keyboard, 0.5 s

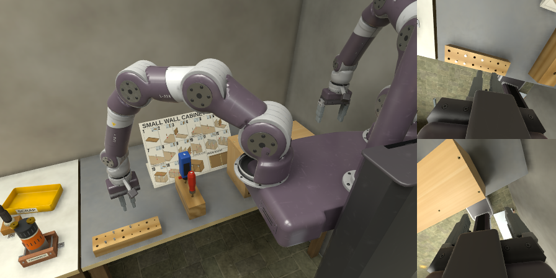R 478 536 905, 0 100 -1, 100 0 7, 80. L -288 697 610, -1 100 2, 89 0 45, 20. Base. Camera 1659, -1 57 82, 100 2 0

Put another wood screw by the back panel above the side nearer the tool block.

L> a54 f52 s45 k1 e4 l1
